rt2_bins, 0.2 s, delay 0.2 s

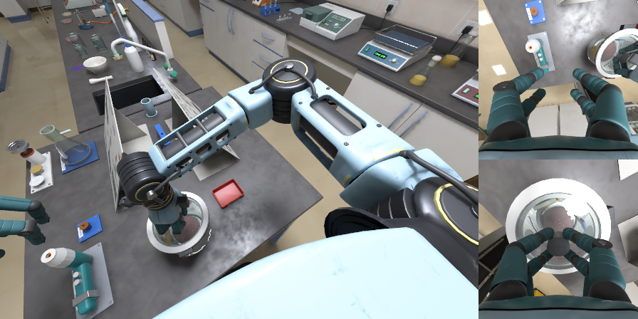R 332 51 1053, 1 2 -100, 91 -42 0, 11, tips 19 -13 130, 19 14 131, -19 15 130, -19 -15 130. L 349 269 1221, 0 0 -100, -8 -100 0, 41, tips 18 29 131, 19 -29 131, -19 -29 131, -19 28 131. Base. Camera 118 -31 1543, 52 -26 -81, -45 -89 0

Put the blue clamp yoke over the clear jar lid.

0 127 128 140 128 128 128 167 128 130 128 128 126 128 128 125 128 128 131 128 128 128 128 128 128 128 161 128 128 128 128 128 128 128 128 128 128 128 128 128 128 128
